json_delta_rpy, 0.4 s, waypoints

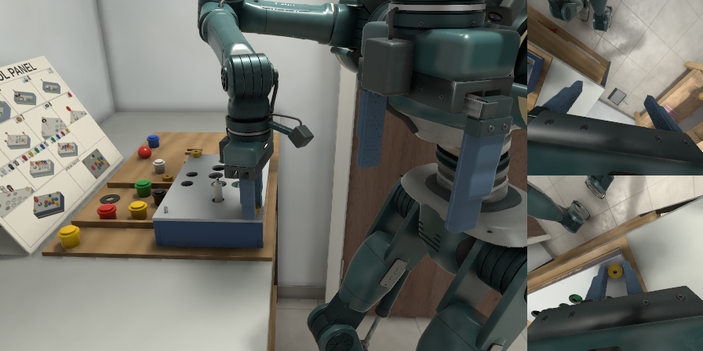R 381 -12 81, -1 0 -100, 56 83 0, 29. L 335 289 255, 0 0 -100, 0 100 0, 110. Base. Camera 546 537 401, -29 -86 -42, -95 32 -1

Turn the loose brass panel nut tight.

{"right": {"position": {"x": 0.4, "y": -0.1, "z": 0.2}, "rotation": {"roll": 0.3, "pitch": -0.1, "yaw": 51.8}}, "left": {"position": {"x": 0.1, "y": 0.0, "z": 0.3}}, "base": {"forward": -0.2, "left": 0.2, "turn_left": 0.0}}
